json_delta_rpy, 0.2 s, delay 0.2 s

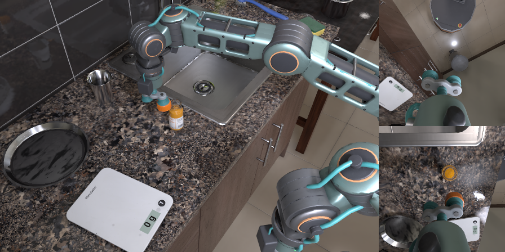R 668 -477 1052, -2 1 -100, -85 52 2, 0. L 488 -10 1097, 0 0 -100, 0 100 0, 40. Camera 682 198 1699, -10 -66 -75, -99 15 0

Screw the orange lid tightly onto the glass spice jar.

{"right": {"position": {"x": -12.2, "y": -4.9, "z": 1.0}, "rotation": {"roll": -0.2, "pitch": 0.2, "yaw": 14.2}}}
